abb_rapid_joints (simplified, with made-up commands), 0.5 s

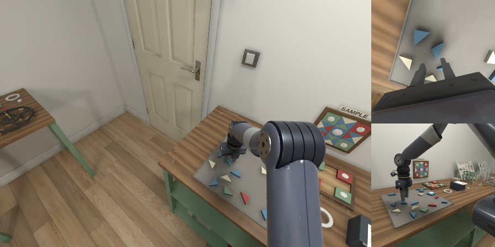R joints -38 60 66 -1 54 -8, 502 341 63, 1 0 -100, 72 -70 1, 40. Torso joints 541. Base. Camera 4 208 771, 55 46 -70, 65 -76 0
MoveAbsJ [-37.9,59.5,66.0,-0.7,53.9,-7.5], v10, fine, tool0;
g_MoveTo 40.1;
Set_torso [541.5];
Set_base [0.0,0.0,0.0];

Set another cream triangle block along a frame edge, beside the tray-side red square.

MoveAbsJ [-45.3,61.2,63.9,0.1,54.4,-8.0], v200, fine, tool0;
